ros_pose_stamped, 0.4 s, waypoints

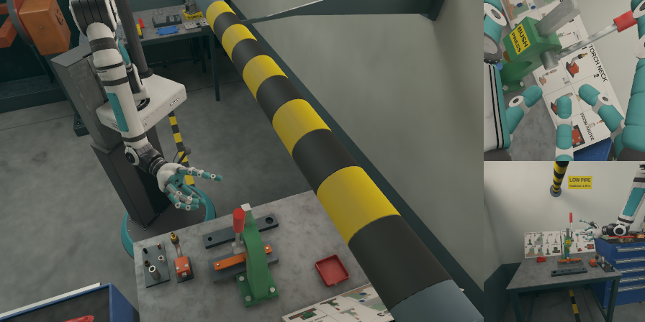R 587 -233 333, 97 -7 -22, -7 -100 -1, 80, tips 0 -94 146, 92 -29 144, 14 20 147, -15 20 147, -33 -11 148. Base. Camera 997 -602 1065, -38 56 -73, 85 53 -3
pose: {position: {x: 0.5867, y: -0.2332, z: 0.3327}, orientation: {x: 0.779, y: -0.032, z: 0.626, w: 0.017}}
gripper: {position: 0.0799}
thumb: {thumb_x: 0.0000, thumb_y: -0.0943, thumb_z: 0.1456}
index: {index_x: 0.0916, index_y: -0.0295, index_z: 0.1435}
middle: {middle_x: 0.0143, middle_y: 0.0202, middle_z: 0.1468}
ring: {ring_x: -0.0147, ring_y: 0.0200, ring_z: 0.1469}
little: {little_x: -0.0327, little_y: -0.0107, little_z: 0.1481}
base: {forward: 0.0000, left: 0.0000, turn_left: 0.000}

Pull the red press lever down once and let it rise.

pose: {position: {x: 0.6172, y: -0.2789, z: 0.4041}, orientation: {x: 0.744, y: 0.025, z: 0.663, w: -0.086}}
gripper: {position: 0.0792}
thumb: {thumb_x: 0.0000, thumb_y: -0.0938, thumb_z: 0.1460}
index: {index_x: 0.0919, index_y: -0.0295, index_z: 0.1434}
middle: {middle_x: 0.0141, middle_y: 0.0200, middle_z: 0.1467}
ring: {ring_x: -0.0147, ring_y: 0.0199, ring_z: 0.1469}
little: {little_x: -0.0534, little_y: -0.0171, little_z: 0.1511}
base: {forward: 0.0002, left: 0.0000, turn_left: 0.000}
